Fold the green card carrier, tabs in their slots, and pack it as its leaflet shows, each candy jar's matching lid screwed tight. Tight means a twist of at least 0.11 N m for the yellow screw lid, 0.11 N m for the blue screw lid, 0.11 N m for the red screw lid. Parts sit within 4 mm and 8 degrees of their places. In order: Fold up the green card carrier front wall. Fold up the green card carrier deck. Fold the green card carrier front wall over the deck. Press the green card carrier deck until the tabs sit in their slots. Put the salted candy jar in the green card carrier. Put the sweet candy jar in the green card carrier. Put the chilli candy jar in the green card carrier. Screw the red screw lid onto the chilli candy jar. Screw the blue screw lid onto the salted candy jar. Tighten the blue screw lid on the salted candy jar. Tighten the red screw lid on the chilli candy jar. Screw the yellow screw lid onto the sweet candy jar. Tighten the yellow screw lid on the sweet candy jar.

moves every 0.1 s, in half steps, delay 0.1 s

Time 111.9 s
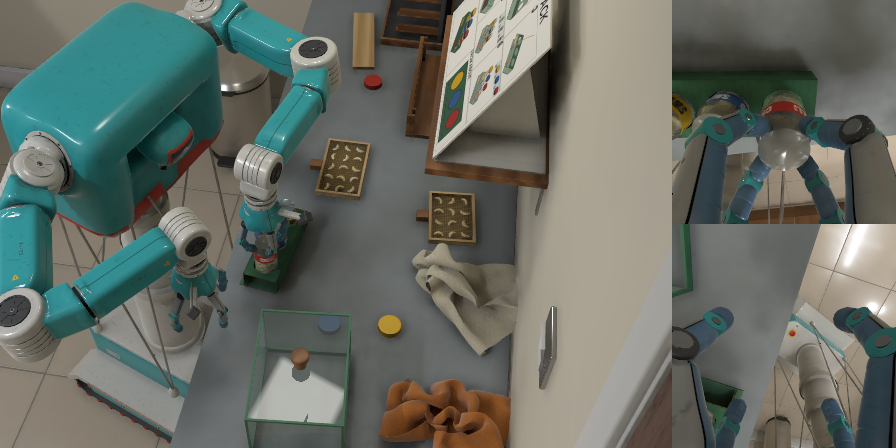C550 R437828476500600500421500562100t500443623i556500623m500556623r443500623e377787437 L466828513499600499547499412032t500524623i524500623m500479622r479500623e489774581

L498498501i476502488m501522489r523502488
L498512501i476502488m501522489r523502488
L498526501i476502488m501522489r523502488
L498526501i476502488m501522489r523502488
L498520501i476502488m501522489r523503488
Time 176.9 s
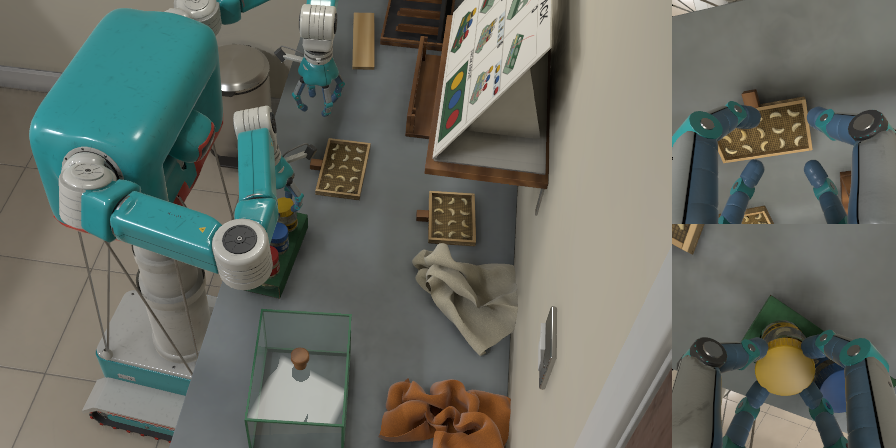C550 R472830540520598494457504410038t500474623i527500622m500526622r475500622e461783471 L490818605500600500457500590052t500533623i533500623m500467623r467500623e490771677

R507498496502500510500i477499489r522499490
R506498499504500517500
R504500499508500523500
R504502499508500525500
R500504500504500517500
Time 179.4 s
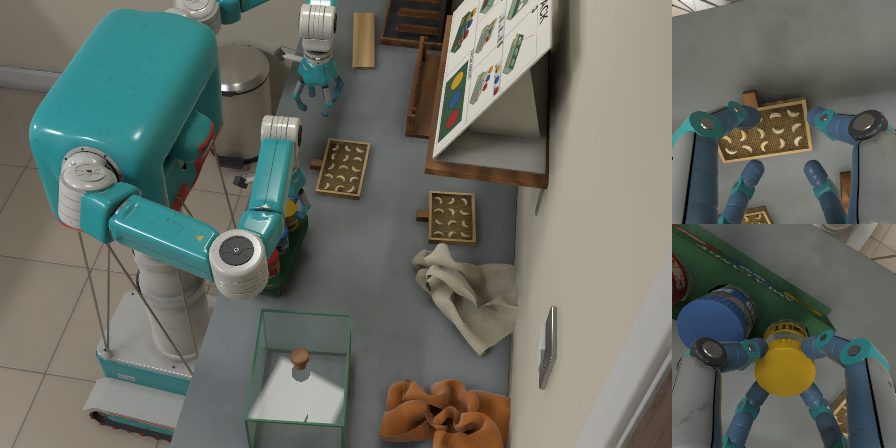C550 R474832539501600500565499576038t500475622i526500622m500526622r475500622e459787468 L490818605500600500457500590052t500533623i533500623m500467623r467500623e490771677

R497506497499606502500i478499490r522499490
R498506499498606500500i478499490r522499490
R496506499498606500500i478499490r522499490
R496506499500606500500i478499490r522499490e500498498
R496504499500606500500i478499490r522499490
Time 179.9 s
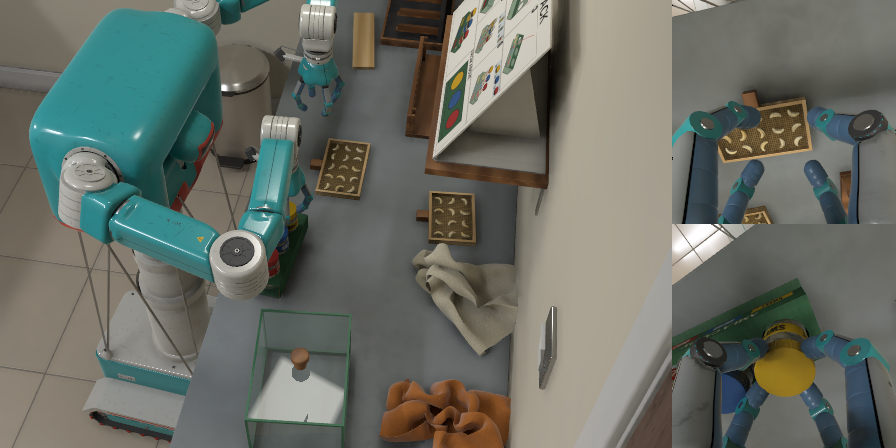C550 R473832539500600500599500490038t500475622i526500622m500526622r475500622e459787468 L490818605500600500457500590052t500533623i533500623m500467623r467500623e490771677

R496504499498606500500t500516493i478499490r522499490
R496504501498608500500i478499490r522499490
R498500500500608500500i478499490r522499490
R498496500500598500500i478499490r522498490
R496496501500562500500i478498490r522498490
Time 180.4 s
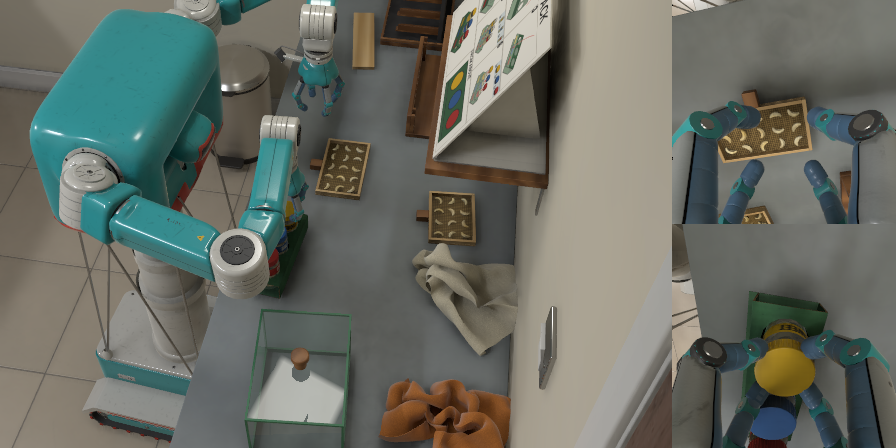C550 R473832539500600500549500413038t500475622i526500622m500526622r475500622e460787468 L490818605500600500457500590052t500533623i533500623m500467623r467500623e490771677

R498496500500524500500i478498490m500478490r522498490
Ri478498491r522498490
Ri478498491r522498490
Rt500512495i483499493m500483493r517499493
Rt500504498i494500498m500494498r506500498
Rt500499500i501500500m500501500r499500500
R498498500t500498500i502500500m500502500r498500500
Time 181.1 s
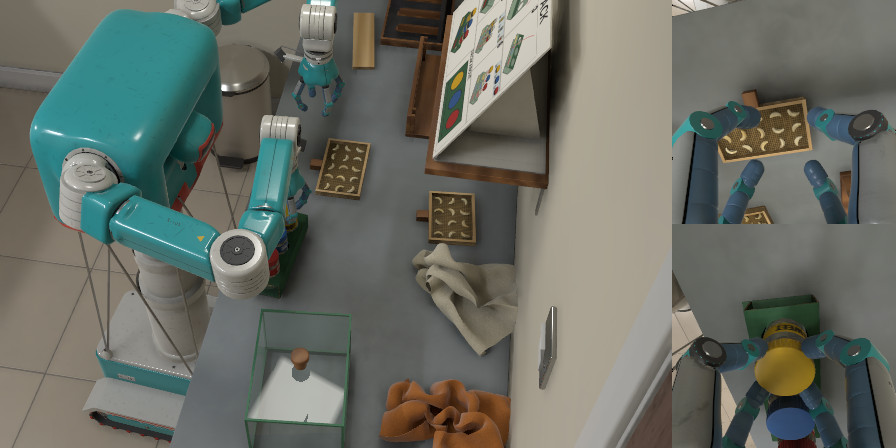C550 R473832539500600500540500408042t500473623i528500622m500528622r473500623e460787468 L490818605500600500457500590052t500533623i533500623m500467623r467500623e490771677

Rt500497500i503500500m500503500r497500500
Rt500497500i503500500m500503500r497500500
hold
Rt500498500r497500500
Rt500498500i501500500m500502500r497500500
Rt500498500i501500500
R498494500i502500501m500502501
R498478500
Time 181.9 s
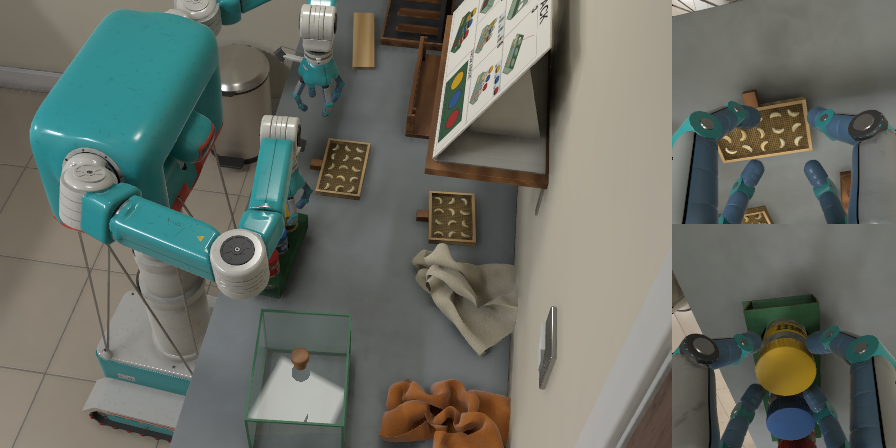C550 R473831539500600500540500408052t500468623i533500623m500533623r467500623e460787468 L490818605500600500457500590052t500533623i533500623m500467623r467500623e490771677

R498464500
R498472500
hold
hold
hold
R502498500500458500500t500507501i491500500m500491500r508500501
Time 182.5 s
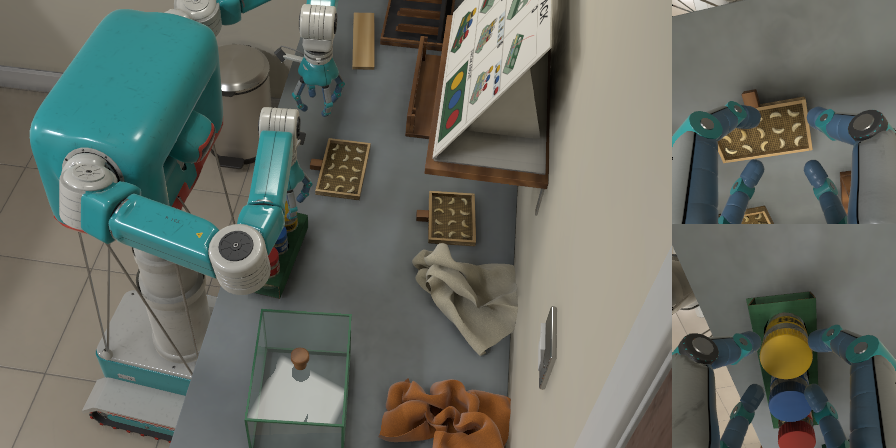C550 R473827539500600500540500408053t500467623i533500623m500534623r467500623e460784469 L490818605500600500457500590052t500533623i533500623m500467623r467500623e490771677

R504498499500414500500t500511501i488500500m500487500r511500501
R502498500500396500500t500511500i487500500m500487500r512500500
R500498500500394498500t500505499i495500499m500495499r505500499
R498498500500394498500t500506497i490500496m500491496r510500496
R498498500500394500500t500503500i496500500m500496500r504500500
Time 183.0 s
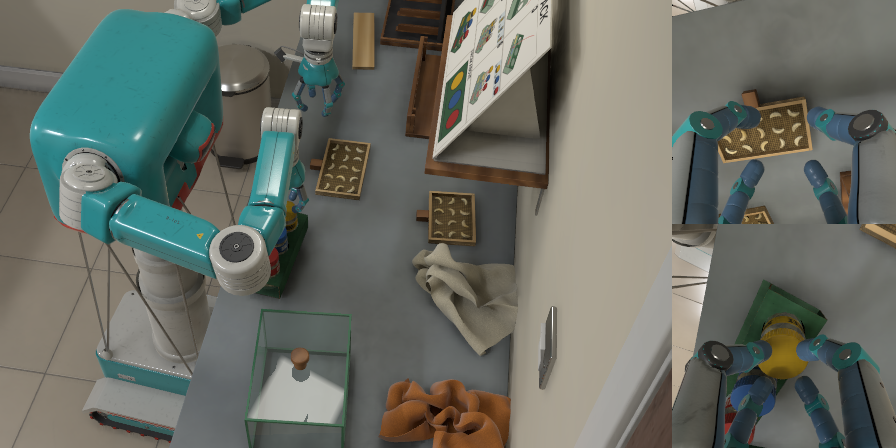C550 R474827539500600500593500464029t500479623i521500623m500521623r478500623e460785469 L490818605500600500457500590052t500533623i533500623m500467623r467500623e490771677

R498498500500394500500t500503499i495500498m500495498r505500498
R498498500500394500500t500508497i488500495m500488495r511500495
R498498500500396500500t500501501i500500501m500500501r501500501
R498496500502394500500t500501500i498500500m500498500r502500500
R498496500502394500500t500506497i491500496m500491496r509500496
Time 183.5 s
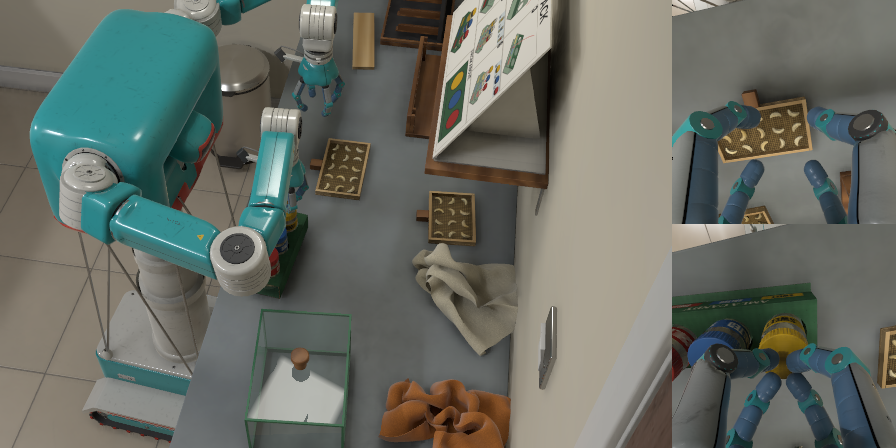C550 R474827539500600500576500566016t500484622i513500621m500513621r486500621e460786469 L490818605500600500457500590052t500533623i533500623m500467623r467500623e490771677

R498498500500396500500t500501500i499500500m500499500r500500501
R498498500500396498500t500504499i494500498m500494498r505500498
R500498500500394498500t500495503i508500504m500508504r492500504
R500498500500394500500
R498498500500394500500
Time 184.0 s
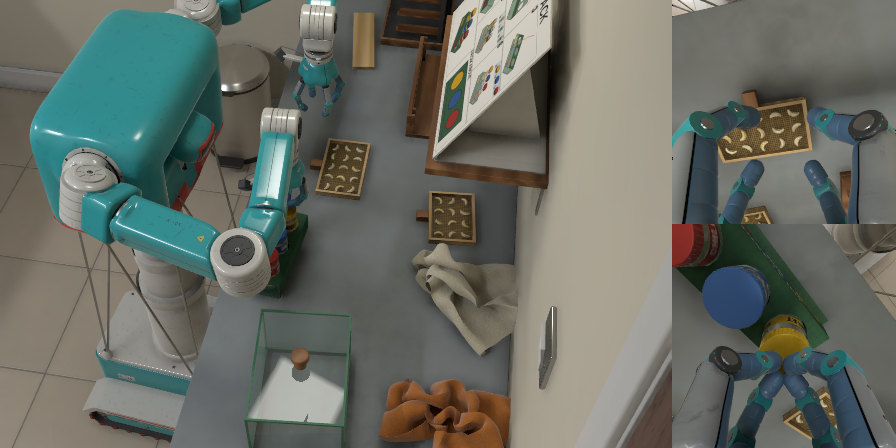C550 R474827539500600500498500600012t500486622i511500621m500511621r488500621e460787469 L490818605500600500457500590052t500533623i533500623m500467623r467500623e490771677

R498498500500394500500t500498501
R498496500500394498500
R498496500500396498500
R498498500500396500500e499476494
R498498500500394500500e499470494
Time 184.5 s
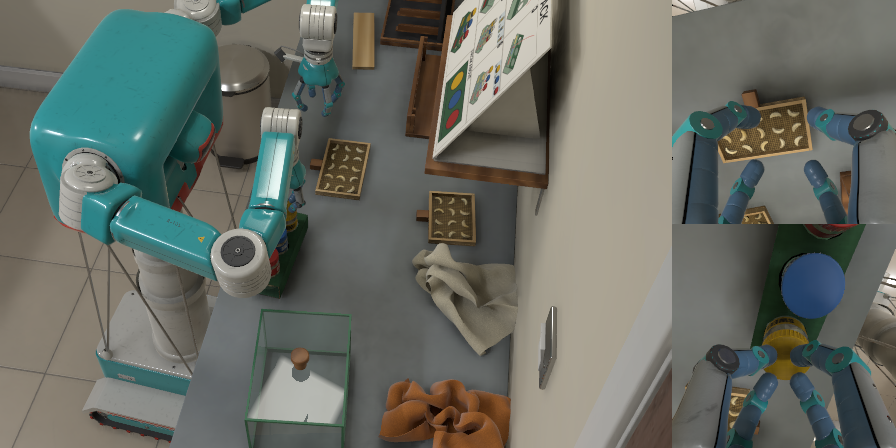C550 R474827539500600500411500546020t500483623i516500623m500516623r484500623e460786469 L490818605500600500457500590052t500533623i533500623m500467623r467500623e490771677

R498496500502394500500
R498498500502394500500
R498498500500402500500
R498498500500438498500
hold
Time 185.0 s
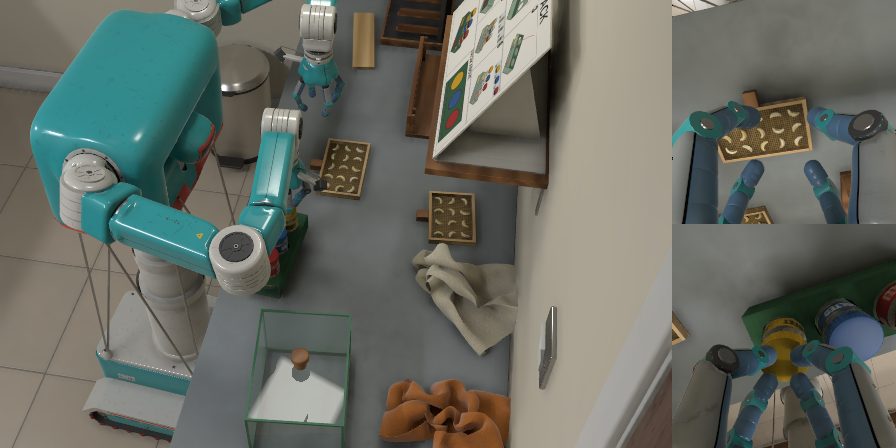C550 R474827539500600500407500463020t500483623i516500623m500516623r484500623e460785469 L490818605500600500457500590052t500533623i533500623m500467623r467500623e490771677

hold
hold
R498502500
R498508499
R496510499
